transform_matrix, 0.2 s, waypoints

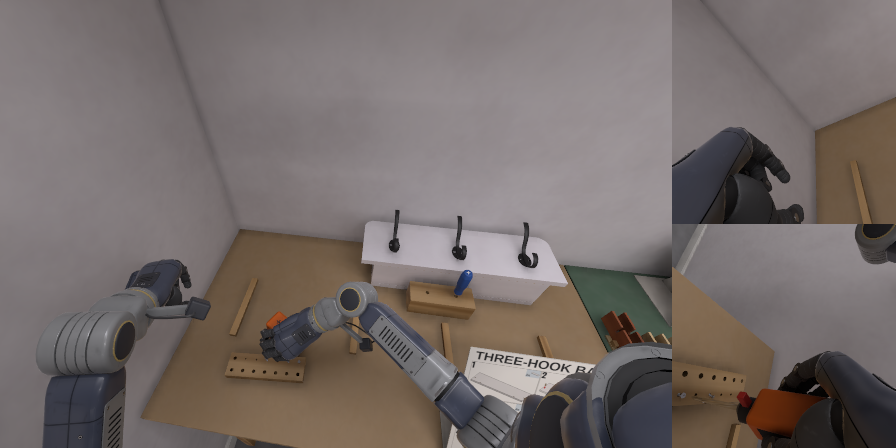R 413 54 1043, 52 42 -74, -64 77 -1, 36, tips 16 20 124, 22 71 125, 5 71 125, -12 69 122, -27 67 109. L 460 213 1216, 26 0 -97, -97 -1 -26, 13, tips 15 -27 124, 15 -67 126, 6 -43 74, -10 -41 66, -22 -39 60. Base. Camera 113 -15 1708, 69 -14 -71, -20 -98 0
right matrix: -0.568 -0.641 0.517 0.413 -0.479 0.768 0.425 0.054 -0.669 -0.007 -0.743 1.043; gripper: 0.036; thumb: 0.016 0.020 0.124; index: 0.022 0.071 0.125; middle: 0.005 0.071 0.125; ring: -0.012 0.069 0.122; little: -0.027 0.067 0.109
left matrix: 0.004 -0.965 0.261 0.460 -1.000 -0.005 -0.002 0.213 0.003 -0.261 -0.965 1.216; gripper: 0.013; thumb: 0.015 -0.027 0.124; index: 0.015 -0.067 0.126; middle: 0.006 -0.043 0.074; ring: -0.010 -0.041 0.066; little: -0.022 -0.039 0.060
base: 0.000 0.000 0.000

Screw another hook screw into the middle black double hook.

right matrix: -0.569 -0.641 0.515 0.412 -0.485 0.768 0.419 0.054 -0.664 -0.012 -0.748 1.042; gripper: 0.021; thumb: 0.016 0.059 0.110; index: 0.020 0.050 0.119; middle: 0.005 0.061 0.122; ring: -0.012 0.064 0.120
left matrix: 0.004 -0.965 0.261 0.460 -1.000 -0.005 -0.001 0.213 0.002 -0.261 -0.965 1.216; gripper: 0.014; thumb: 0.015 -0.026 0.124; index: 0.015 -0.066 0.125; middle: 0.006 -0.044 0.074; little: -0.021 -0.039 0.060
